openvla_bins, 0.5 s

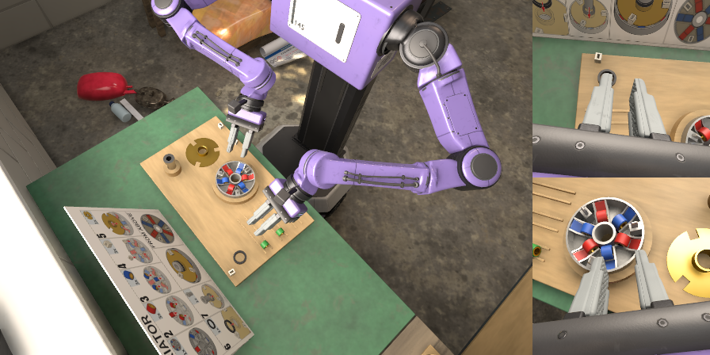R -81 -77 986, -28 89 36, -93 -35 12, 32. L -22 116 842, -67 65 36, -55 -76 35, 22. Base. Camera 1714, 5 -45 -89

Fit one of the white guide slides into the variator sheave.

124 92 162 120 129 135 85 128 128 128 128 128 128 58 128 128 128
